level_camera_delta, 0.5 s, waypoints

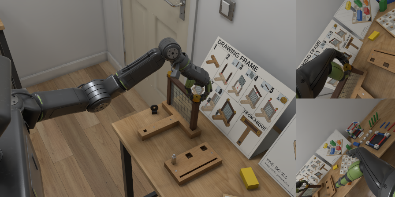R 168 703 341, 17 37 91, 92 27 -28, 96, tips 15 -12 123, 21 106 124, 4 106 125, -13 107 122, -28 104 102. L 170 851 937, 0 100 0, -100 0 5, 22, tips 16 -28 124, 23 -65 125, 6 -66 126, -10 -42 57, -22 -41 52. Base. Camera 1052, -1 68 74, 100 1 0

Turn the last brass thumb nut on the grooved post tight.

R500500500500500500500 L499501501499466501509t501505500i500494500m500494500r500501500l501501501 B500500500
